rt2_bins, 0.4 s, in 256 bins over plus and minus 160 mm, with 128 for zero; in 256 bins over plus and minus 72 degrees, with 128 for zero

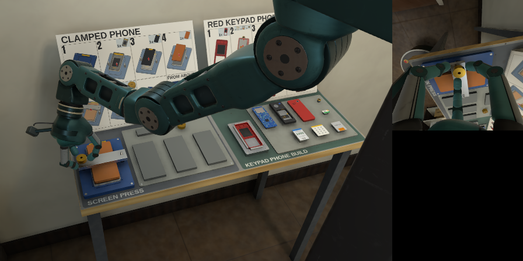R 553 139 50, 5 -8 -100, 47 -88 10, 36, tips 0 -26 152, 23 13 152, -23 13 153. Base. Camera -151 439 818, 51 -54 -67, -68 -73 7

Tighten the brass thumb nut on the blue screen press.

0 126 125 128 128 128 218 193 128 128 128 128 128 128 128 128 128 128 128 128
